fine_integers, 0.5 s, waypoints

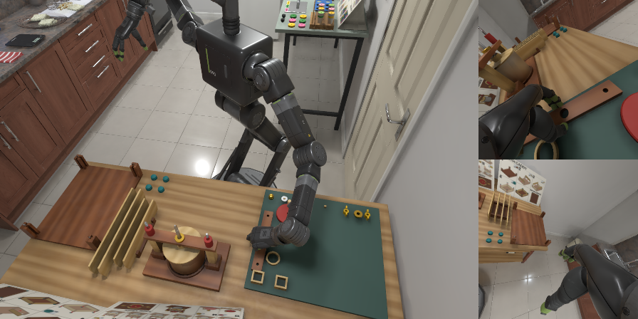R 271 -317 437, 0 0 -100, 100 0 0, 96, tips 15 -12 123, 21 106 124, 4 106 125, -13 107 122, -28 104 102. L 325 516 25, -11 -8 -99, -56 83 0, 31, tips 15 -24 124, 24 -69 125, 6 -70 125, -10 -41 62, -21 -40 56. Base. Camera 696 861 1042, -42 -52 -74, -74 67 -4
27078,-31714,43729,-22205,-22214,-8,9600,1495,-1203,12306,2111,10565,12424,395,10633,12532,-1254,10668,12163,-2815,10436,10223,32529,51567,2546,8828,-28745,654,3059,1485,-2389,12407,2384,-6935,12518,618,-6962,12468,-1017,-4067,6180,-2111,-3985,5573,0,0,0

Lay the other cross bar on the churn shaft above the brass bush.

27089,-31706,43729,-22184,-22186,11,9600,1492,-1201,12307,2112,10562,12425,393,10631,12533,-1256,10666,12164,-2816,10434,10224,32592,51549,4098,8906,-28806,632,1558,1598,-3449,12220,2272,-6427,12420,642,-6443,12393,-1009,-4172,5732,-2138,-4170,5165,8,-48,-8
